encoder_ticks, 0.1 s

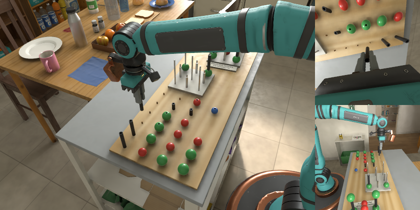R joints -1 2 103 0 75 1, 670 8 131, 0 0 -100, 0 100 0, 12. Camera 288 502 689, 39 -61 -69, -88 -47 -7
2040,2069,3218,2049,2902,2056,12

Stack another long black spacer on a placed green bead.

2089,2061,3168,2048,2961,2007,0
